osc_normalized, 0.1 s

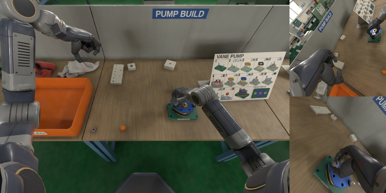R 514 -179 104, 0 0 -100, 97 26 0, 22, tips 16 27 124, 23 66 125, 7 63 125, -10 43 56, -22 42 51. L 542 218 382, 0 -1 -100, -77 64 -1, 17, tips 17 -24 107, 17 -70 108, 6 -44 75, -10 -40 66, -21 -39 59. Base. Head 0 53. Camera 108 1 705, 60 0 -80, 0 -100 0

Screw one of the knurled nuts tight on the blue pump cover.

[0.005, 0.003, 0.000, 0.000, 0.000, 0.000, 0.85, -0.006, -0.022, 0.006, -0.001, 0.012, 0.001, 0.001, 0.005, 0.008, 0.000, 0.000, 0.000, 0.000, 0.000, 0.000, 0.000, 0.000, 0.000, 0.000, 0.000, 0.000, 0.64, 0.000, 0.000, 0.000, 0.000, 0.000, 0.000, 0.000, 0.000, 0.000, 0.000, 0.000, 0.000, 0.000, 0.000, 0.000, 0.000, 0.000, 0.000, 0.000, 0.000]
